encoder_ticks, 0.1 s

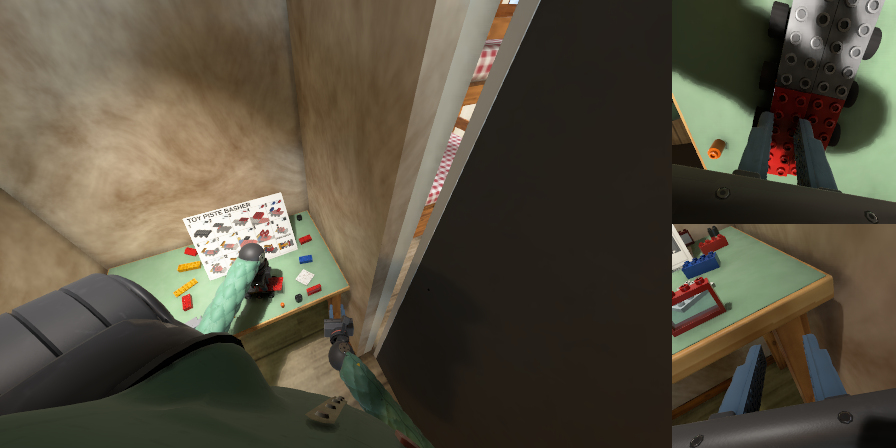R joints 2 12 -64 93 -59 -35 78, 504 210 -7, 82 47 -33, 48 -88 -5, 35. L joints -18 18 19 115 23 -102 109, 440 511 62, 0 0 -100, 89 46 0, 20. Torso joints 901. Base. Head 25 45. Camera 129 39 912, 64 30 -71, 42 -91 0
2076,2189,1316,3101,1374,1649,2940,35,1847,2253,2261,3355,2307,892,3290,20,901,0,0,2048,2333,2560

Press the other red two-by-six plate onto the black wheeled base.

2076,2189,1316,3101,1374,1649,2940,35,1847,2253,2260,3355,2307,892,3290,12,901,0,0,2048,2331,2560
